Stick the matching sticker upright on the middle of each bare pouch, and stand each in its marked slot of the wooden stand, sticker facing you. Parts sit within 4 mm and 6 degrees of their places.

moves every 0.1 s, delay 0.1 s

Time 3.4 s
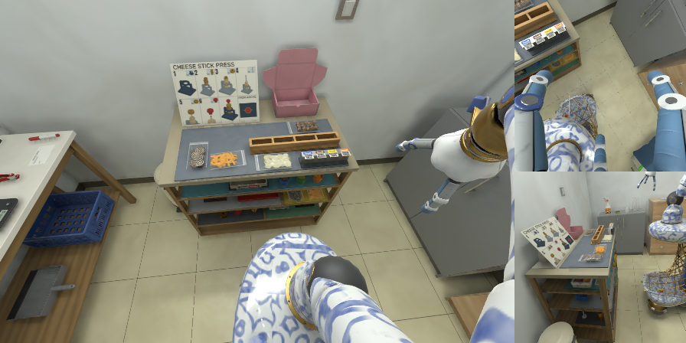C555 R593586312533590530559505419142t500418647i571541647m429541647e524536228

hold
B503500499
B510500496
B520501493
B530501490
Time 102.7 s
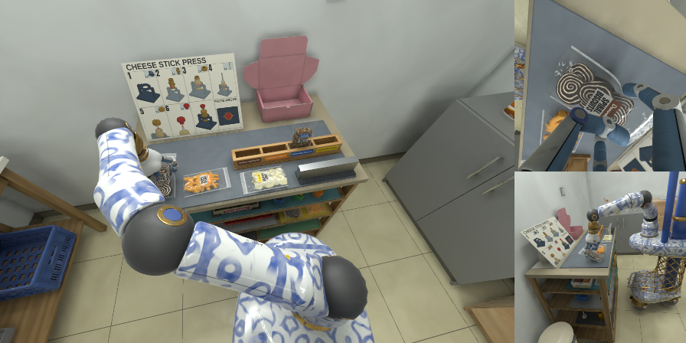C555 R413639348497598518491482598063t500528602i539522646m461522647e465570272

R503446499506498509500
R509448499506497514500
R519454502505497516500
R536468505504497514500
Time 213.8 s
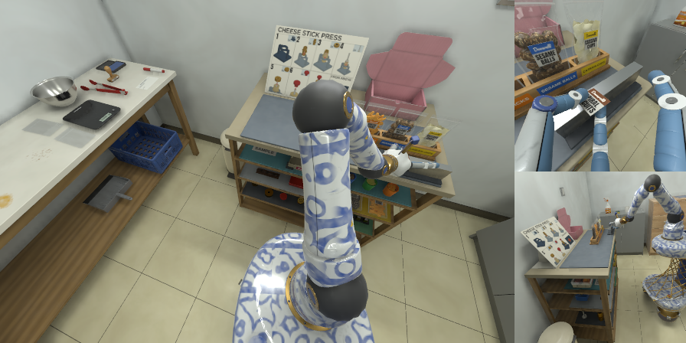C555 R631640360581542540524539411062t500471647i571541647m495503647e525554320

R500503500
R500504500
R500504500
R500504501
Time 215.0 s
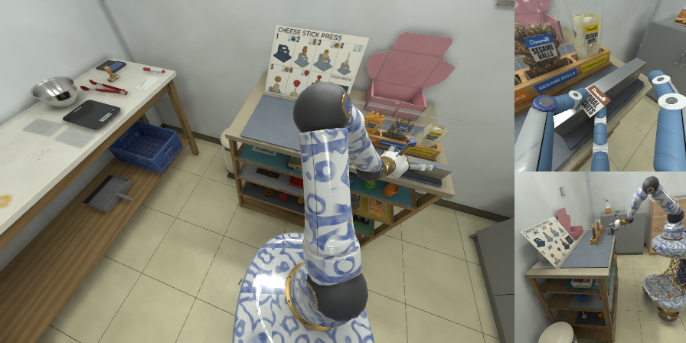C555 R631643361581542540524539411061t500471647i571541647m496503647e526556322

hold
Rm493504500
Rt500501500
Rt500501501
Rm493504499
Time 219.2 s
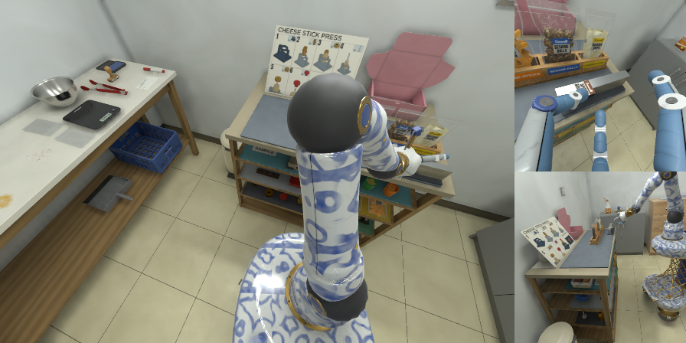C555 R620624352574551544547508412073t500472647i571541647m481512646e518539297

R482489514479481494500
R483491514480480493500
R485492513481479493500
R485494514481479493500
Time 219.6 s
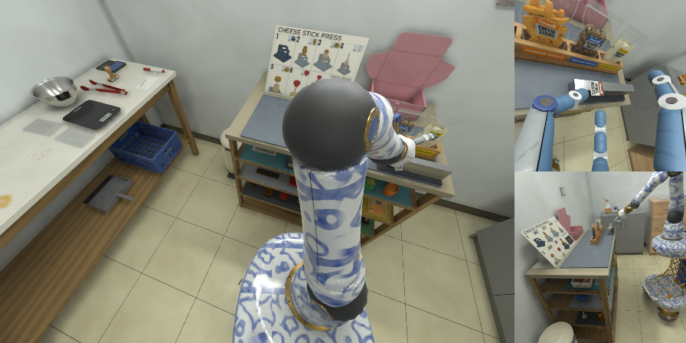C555 R614621357567557548567482428073t500472647i571541647m481512646e517537291

R484495514482479493500
R485496514483478493500
R485497514484477493500
R486498515485477492500
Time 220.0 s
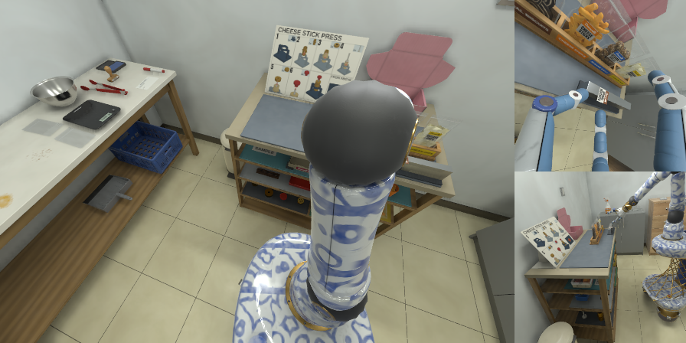C555 R606619364557564552582456464073t500472647i571541647m481512646e523533283

R486498515485477491500
R486498515486476491500
R486499515487476492500
R486499516488476491500
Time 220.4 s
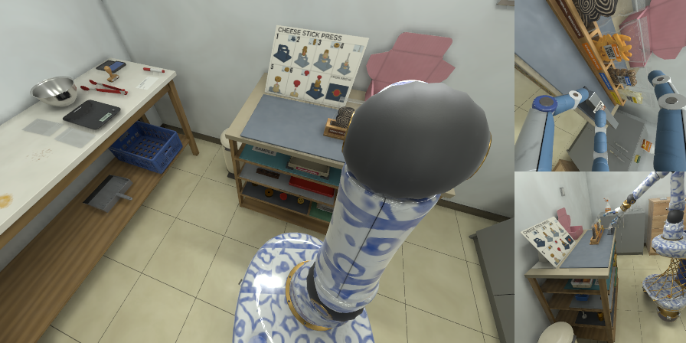C555 R600619371547569556581442503073t500472647i571541647m481512646e532531279

R485498517489475490500
R484499517489475490500
R483499517490475490500
R482501519491474490500
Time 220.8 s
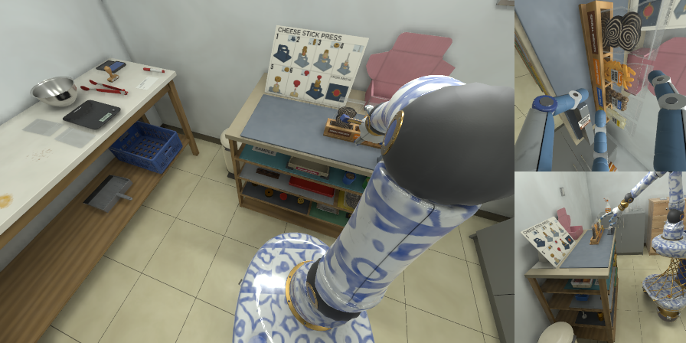C555 R594619377538572558568435535073t500472647i571541647m481512646e538530278

R481502520492474490500
R481503521493475490500
R481503521494477490500
R483503519496481492500
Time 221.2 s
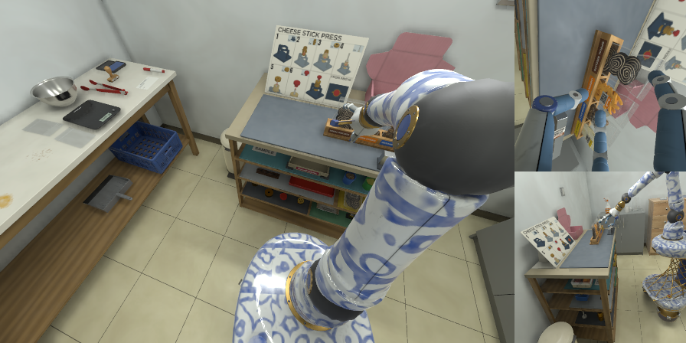C555 R586620386526574562537433564073t500472647i571541647m481512646e543532282

R486503516497487495500
R489502512498492497500
R493501507
hold
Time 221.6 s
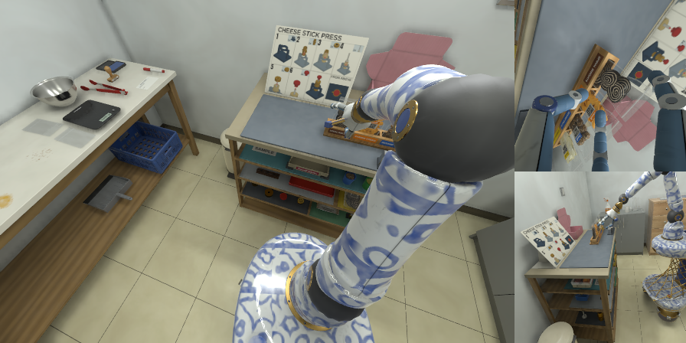C555 R581621392522574563524433570073t500472647i571541647m481512646e544532285

hold
hold
Rt500509502i499499499m490505500
Rt500519495m487507502
Rt500526487i498499499m487507502
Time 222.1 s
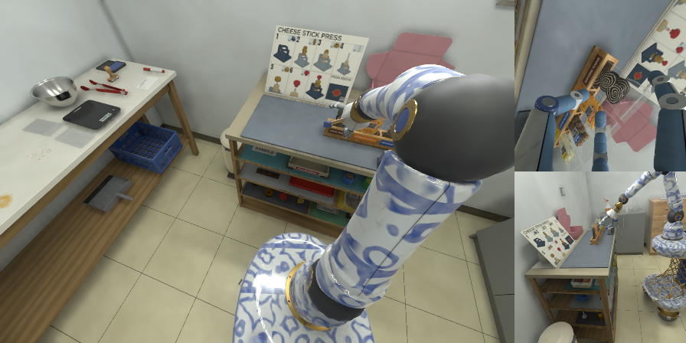C555 R581621392522574563525433570071t500480647i570540646m474515647e544532285

Rt500526484i496498500m486508501
Rt500523482i495497501m488507500
Rt500518485i494497500m488507499
Rt500515486i495497501m488507499
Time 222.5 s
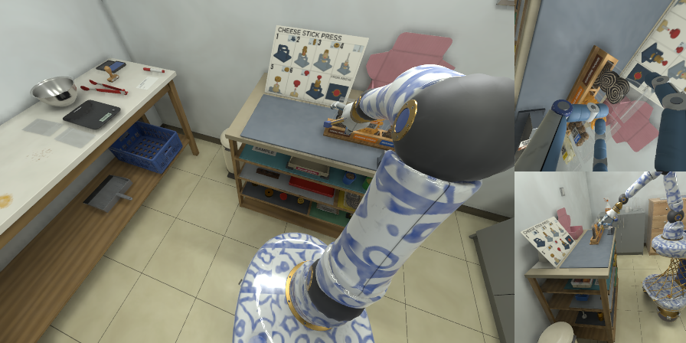C555 R581621392522574563525433570072t500510626i565538646m460523648e544532285

Rt500513488m490506499
Rt500512488
Rt500510485
Rt500505490
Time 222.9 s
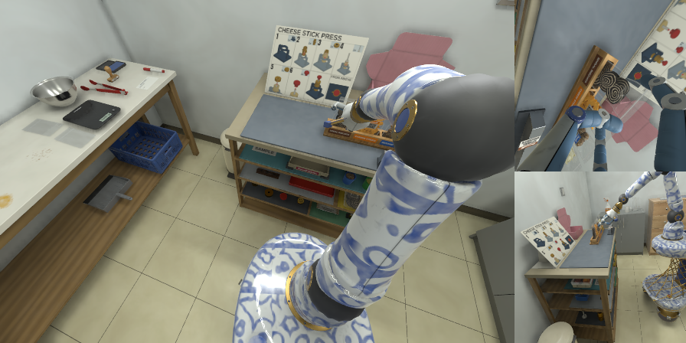C555 R581621392522574563525433570086t500524613i562536647m451529647e544532285

hold
R500501501t500500497
R502505507t500499497
R504510514500501499500t500500497
